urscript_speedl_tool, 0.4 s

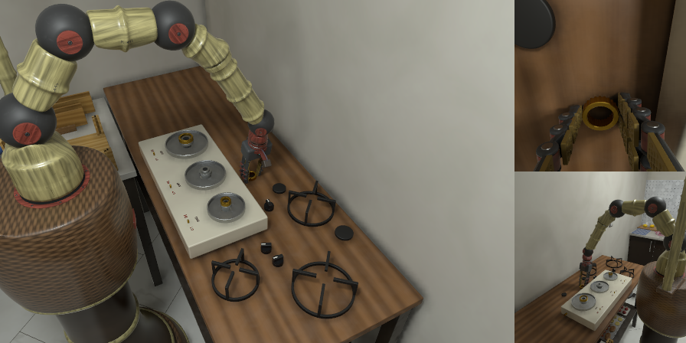R -29 980 1121, -12 96 25, -89 0 -45, 43. Base. Camera 1008, -1 66 76, 100 1 0

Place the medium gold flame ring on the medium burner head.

speedl(in_tool([-0.012, -0.003, -0.031, 0.00, 0.05, 0.00]), a=5)
rq_move(197)
set_base([0.000, 0.000, 0.000])
